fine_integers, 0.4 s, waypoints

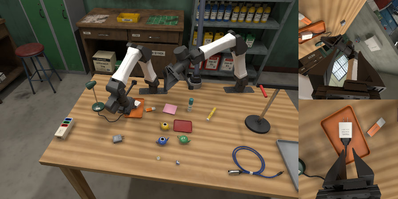R 260 -433 65, -29 17 -94, 34 94 7, 23. L 286 -231 198, 55 -74 -38, 68 14 72, 59. Camera 1047 -322 821, -74 -1 -67, 1 100 -1
26045,-43299,6471,-4723,-27766,-1768,2265,28581,-23113,19810,15509,12060,-250,5937

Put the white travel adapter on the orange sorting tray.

26102,-43377,11027,-5055,-29535,-817,2265,28567,-23129,19808,15504,12056,-255,5937
